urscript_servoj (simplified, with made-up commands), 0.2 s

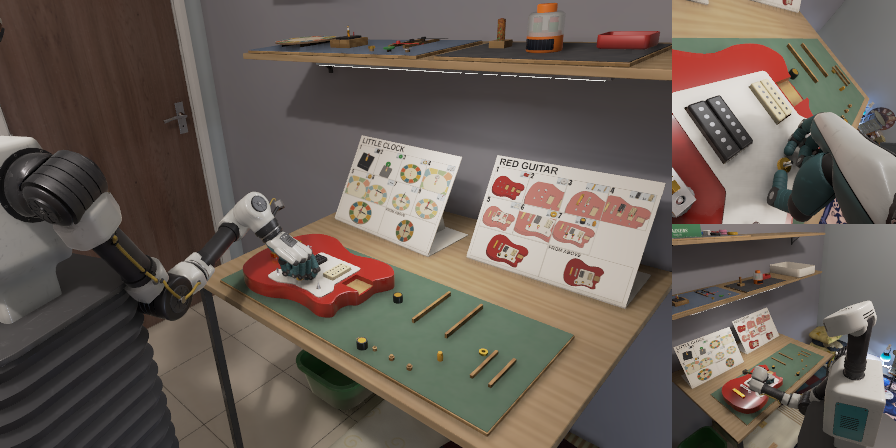R joints 24 -3 82 -40 -100 80, 497 -294 833, 0 0 -100, 5 -100 0, 11, tips 18 29 106, 18 65 108, 7 44 68, -10 41 62, -22 39 55. Torso joints 348. Base. Camera -480 -915 1504, 81 42 -41, 43 -90 -8
servoj([0.4257, -0.0589, 1.4333, -0.6929, -1.7432, 1.3932])
rq_move(225)
set_thumb([0.018, 0.029, 0.106])
set_index([0.018, 0.065, 0.108])
set_middle([0.007, 0.044, 0.068])
set_ring([-0.010, 0.041, 0.062])
set_little([-0.022, 0.039, 0.055])
set_torso([0.348])
set_base([0.000, 0.000, 0.0000])

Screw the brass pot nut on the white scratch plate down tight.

servoj([0.2936, -0.0128, 1.6430, -0.5384, -1.5296, 0.9458])
set_thumb([0.017, 0.029, 0.106])
set_index([0.017, 0.065, 0.108])
set_middle([0.007, 0.044, 0.074])
set_ring([-0.010, 0.041, 0.063])
set_little([-0.021, 0.039, 0.057])
set_base([0.000, 0.000, 0.0001])
